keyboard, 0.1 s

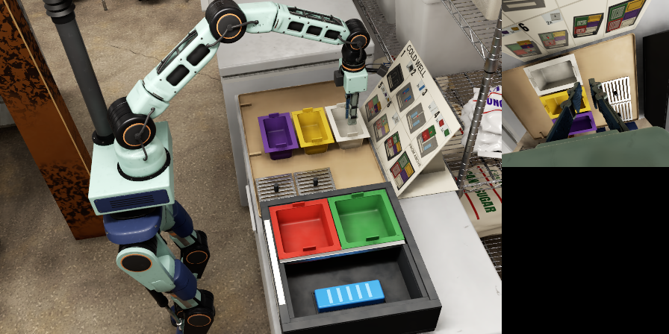R 199 1132 1288, 0 100 1, 12 1 -99, 20. Base. Camera 1316, -6 72 70, 100 9 0

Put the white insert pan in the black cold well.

> w28
